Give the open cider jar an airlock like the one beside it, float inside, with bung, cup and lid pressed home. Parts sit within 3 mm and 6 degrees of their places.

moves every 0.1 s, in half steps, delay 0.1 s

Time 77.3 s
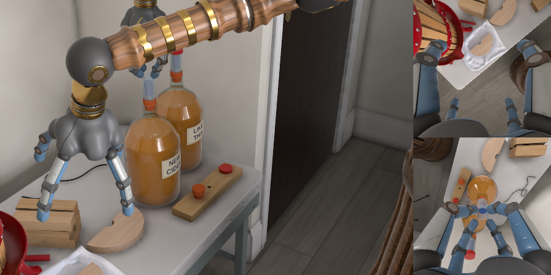C531 R461663610500600500436500577034t500474679i527500678m500527679r473500679e566592614 L440664482482597516549495587195t500610679i610500679m500390679r390500679e550571502

hold
Rt500494500i506500500m500505500r494500500
Rt500489500i511500500m500511500r489500500
Rt500484500i516500501m500516500r484500500
Rt500483500i518500501m500518500r482500500
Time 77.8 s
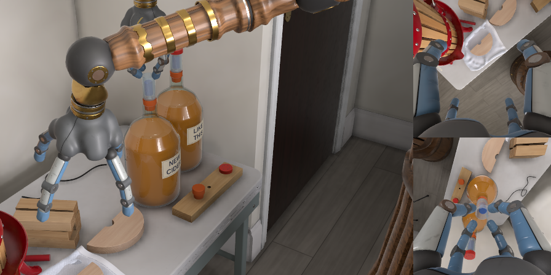C531 R461663610500600500436500577049t500465679i534500678m500534679r466500679e566592614 L440664482482597516549495587195t500610679i610500679m500390679r390500679e550571502

Rt500483500i518500500m500519500r481500500
Rt500483500i518500500m500519500r481500500
Rt500483500i518500500m500519500r481500500
Rt500483500i519500500m500518500r482500500
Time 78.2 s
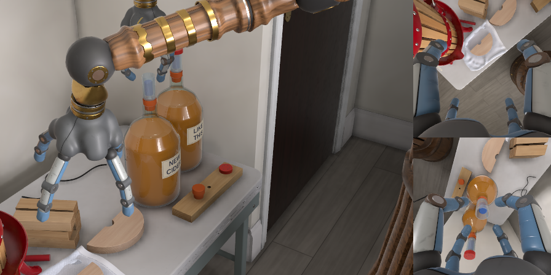C531 R461663610500600500436500577094t500443679i556500679m500556679r444500679e566592614 L441664482482597516549495587195t500610679i610500679m500390679r390500679e550571502

Rt500483500i519500500m500518500r482500500
Rt500482500i519500500m500518500r482500500
Rt500482500i518500500m500518500r482500500
Rt500483500i518500500m500518500r482500500
